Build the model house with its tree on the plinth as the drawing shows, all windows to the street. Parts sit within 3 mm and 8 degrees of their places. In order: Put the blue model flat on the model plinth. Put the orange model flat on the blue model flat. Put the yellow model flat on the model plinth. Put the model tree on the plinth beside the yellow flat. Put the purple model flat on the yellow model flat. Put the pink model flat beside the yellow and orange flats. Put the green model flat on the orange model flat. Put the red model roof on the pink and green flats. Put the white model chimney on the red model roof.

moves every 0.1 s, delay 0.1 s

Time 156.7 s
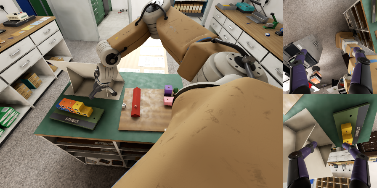C549 R441622361457585530443500418070t500456646i500543646e514532358 L363509194500600500556500583126t500575646i500426647e421478194 E444549

R511501509500498500500t500505500i500495500
R522503520499496499500
R533503527499493499500t500505500i500495500e544510511
R540502530499491499500t500504500i500494500
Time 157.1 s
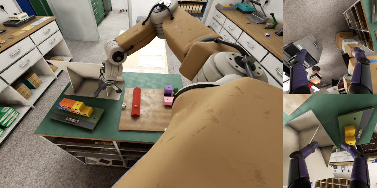C549 R449623368456586527448500414061t500461646i500539646e526534361 L363509194500600500557500583126t500575646i500426647e421479193 E444549

R544502529499491499500t500501500i500499500
R545502527499491498500e551509499
R546501524499490498500i500501500
R547501523499489498500
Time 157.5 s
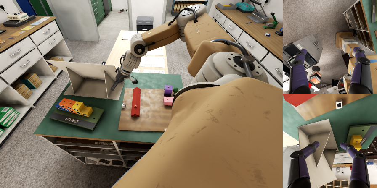C549 R468625380455587519461500408058t500462646i500537646e548537361 L363509194500600500557500583126t500575646i500426647e421479193 E444549

R546500521500489498500
R548501520500489497500
R549501518499489497500
R548501517499489498500
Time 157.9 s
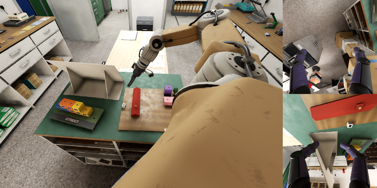C549 R488626389456589511477500403058t500462646i500537646e563539357 L363509194500600500557500583126t500575646i500426647e420479193 E444549

R549502516500489498500
R550503514500489497500
R550503512500489497500
R551504511500488497500
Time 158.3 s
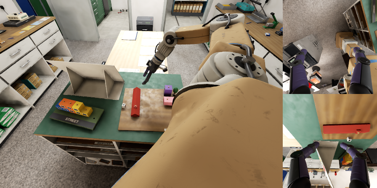C549 R510628396457590503493500400058t500462646i500537646e571541353 L362509194500600500557500583126t500575646i500426647e420479193 E444549

R550506509500489497500
R550508506500489497500
R549511502501489497500
R546514499501489497500
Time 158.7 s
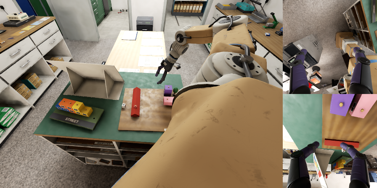C549 R531632398460592496510500401058t500462646i500537646e573541352 L362509194500600500557500583126t500575646i500426647e420479193 E444549

R539514495501491497500
R527512493500494498500
R515507494
R505502497
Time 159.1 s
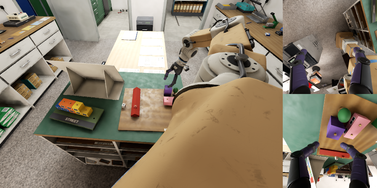C549 R544638397463593492520499402058t500462646i500537646e572542352 L362509194500600500557500583126t500575646i500426647e420479193 E444549

hold
hold
R501498498
hold
hold
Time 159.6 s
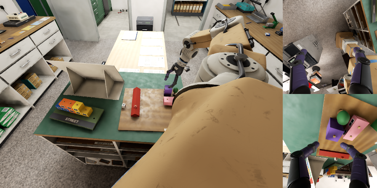C549 R544638397463593492520500402058t500462646i500537646e573543352 L362509194500600500557500583126t500575646i500426647e420479193 E444549

hold
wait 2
R499498498
hold
hold
